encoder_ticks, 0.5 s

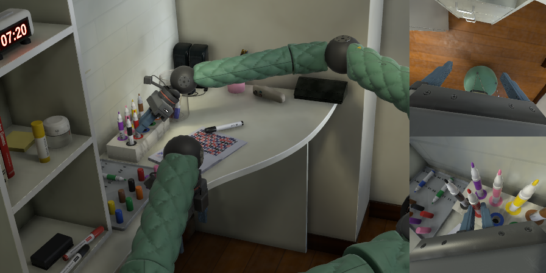R joints 91 46 -96 78 107 -36 -20, 1039 -266 833, 56 53 -64, 69 -73 0, 15. L joints 88 53 -79 126 94 -98 74, 613 187 866, 0 0 -100, 0 -100 0, 110. Torso joints 464. Base. Camera 9 1191 1768, 42 -77 -49, -89 -45 -7
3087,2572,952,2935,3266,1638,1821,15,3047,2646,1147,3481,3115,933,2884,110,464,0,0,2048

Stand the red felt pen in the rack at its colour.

3086,2572,954,2934,3268,1637,1819,30,3047,2646,1146,3481,3115,933,2884,110,464,0,0,2048
